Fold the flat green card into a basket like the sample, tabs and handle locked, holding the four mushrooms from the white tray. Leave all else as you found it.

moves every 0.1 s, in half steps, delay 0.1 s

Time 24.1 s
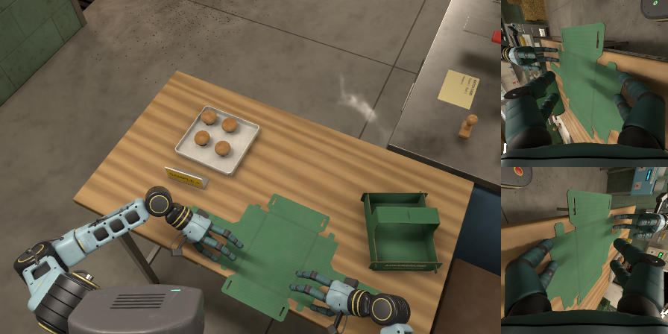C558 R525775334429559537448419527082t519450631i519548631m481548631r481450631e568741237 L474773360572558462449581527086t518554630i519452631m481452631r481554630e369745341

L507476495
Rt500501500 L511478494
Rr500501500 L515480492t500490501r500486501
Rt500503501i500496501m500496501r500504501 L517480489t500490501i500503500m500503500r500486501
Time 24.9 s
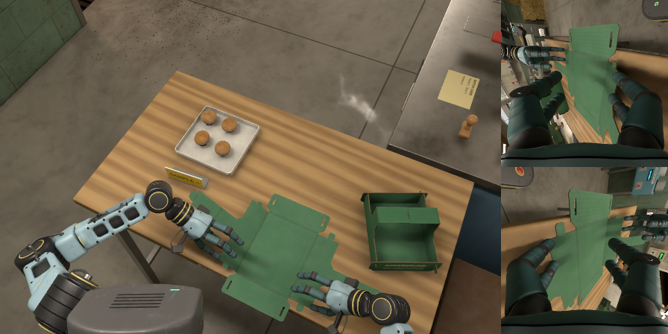C558 R525775334429560537447420528072t519451631i519539632m481539632r481451631e568741237 L475766359571559463447581527070t518546631i519460632m481460632r481546631e370744343

R488478504t500503500i500502499m500502499r500505500 L518490487i500495500m500495500r500498501
R486472504t500502500i500504500m500504500r500504500 L518490487t500500501r500499501
R484472504i500504500m500504500r500504500 L519492489i500497500m500497500
R485472506i500506501m500506501r500505501 L519494489
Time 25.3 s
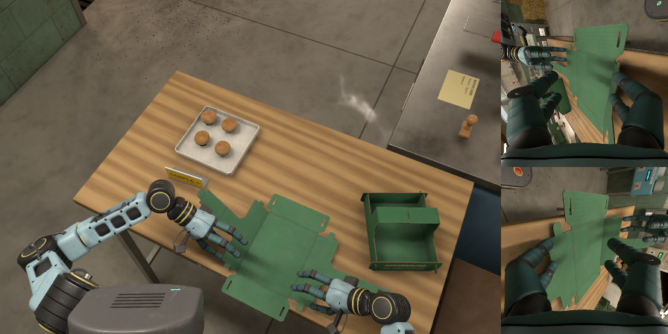C558 R524772334429559537447420527075t519449631i519540631m481540631r481449630e569740237 L477764358572559463448581527075t519547631i519455632m481455632r481547631e371744344

R483474507i500505500m500505500 L518496487r500499500
R481474507r500506501 L518496487
R479476509t500505501i500503500m500503500r500506501 L518498487t500501500i500499500m500499500
R477478509t500507501i500499500m500499500r500509501 L518498487
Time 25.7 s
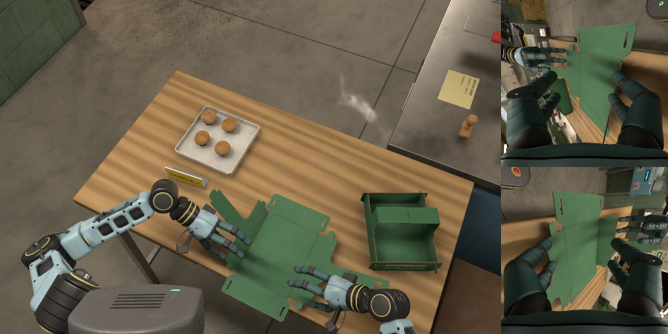C558 R523768335429560537447420528081t519448630i519545631m481545631r481448630e569739238 L480762357571559462448581527075t519545631i519454632m481454632r481545631e373745345

R475480512t500508501i500497500m500497500r500510501 L517500489
R471482512t500510501i500494500m500493500r500513501 L517500489
R470484515t500508501m500495500r500511501 L515500490
R468488515t500505501i500499500m500499500r500507501 L515500490
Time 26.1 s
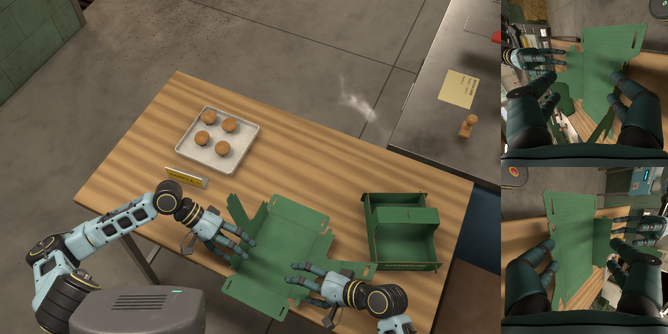C558 R521764336429560537447420528073t519453631i519542631m481542631r481453631e570740240 L483761356572559462448581527073t518543631i519454632m481454632r481544631e375746346

R468490515t500500501i500502500m500503500r500501501 L513502490
R468494515t500497500i500504500m500504500 L513502490
R470496515t500495500i500504500m500504500r500496500 L515502490
R469498513m500503500r500495500 L515502490
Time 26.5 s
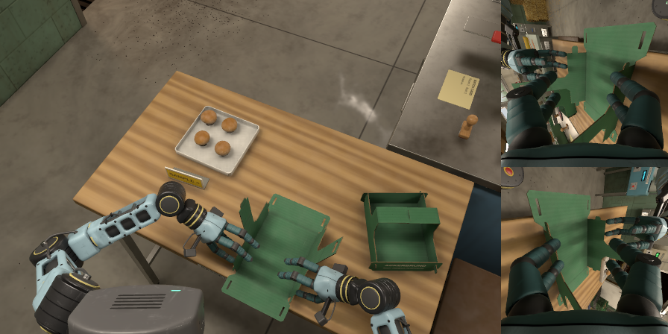C558 R516762338428559537448419527068t519459631i519543632m481543632r481459631e569741243 L485761355572558462449581527073t518543631i519454632m481454632r481543631e376747346

R471500512t500494500i500502500 L515502490
R471502512i500502500m500502500r500494500 L515502490
R475502512 L513502492
R481502507 L509502493
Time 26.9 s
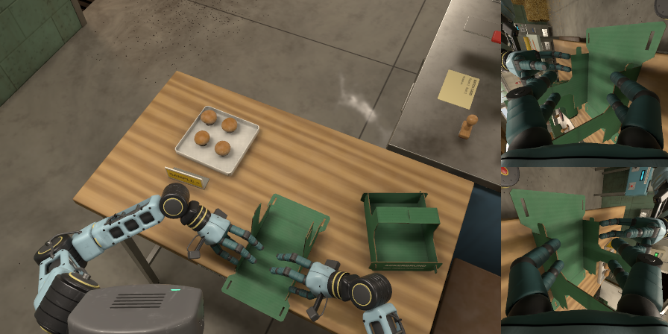C558 R512761340428558537448419527070t519459631i519545632m481545632r481459631e568743246 L487761353572558462449582527073t518543631i519454632m481454632r481544631e378748347

R494502501t500494500 L500502498
R511500492 L486502504
R526502484i500501500m500501500 L471504512
R539504478 L460506518
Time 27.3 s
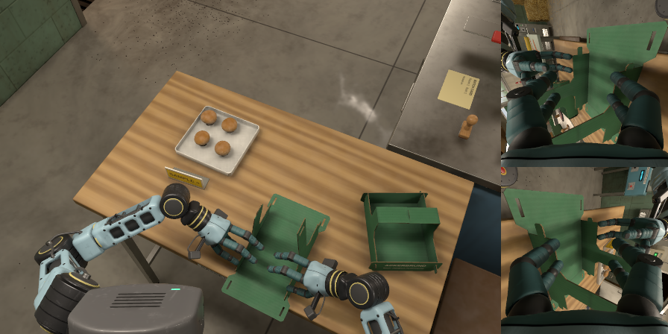C558 R512761341428558538448419527072t519458631i519546632m481546632r481458631e568743247 L487760354573557462449582527073t518543631i519454632m481454632r481544631e378748347

R545510475 L455512521
R547514475e513476464 L451516523
R545516475t500496500 L453516523
R539512478 L458512520
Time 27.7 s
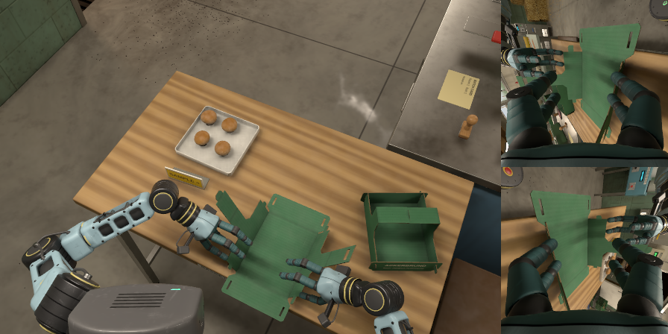C558 R519762337428558537449419527076t519454631i519546632m481546632r481455631e570740242 L479762358572557462449582527075t518545631i519454632m481454632r481545631e373745345

R530504482t500498500i500502500m500502500r500498500 L468506515t500502500i500498499m500498499r500503500
R516500488
hold
R502500498 Li500499500m500499500
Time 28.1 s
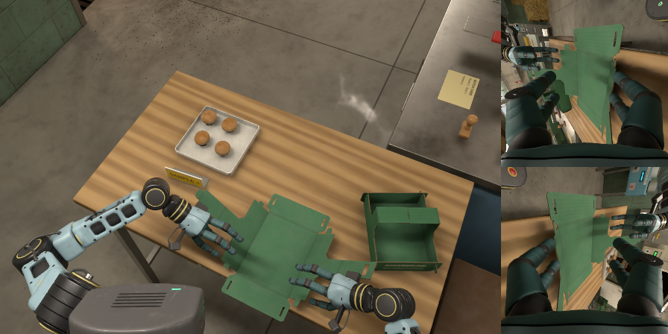C558 R524763334428558538449418527080t519452631i519548632m481548632r481453631e571737237 L474763360573557462449582526079t518548631i519452631m481452631r481548631e369743343

hold
hold
R502502498504506497500 L492500497
R503504495509512493500 L485496496
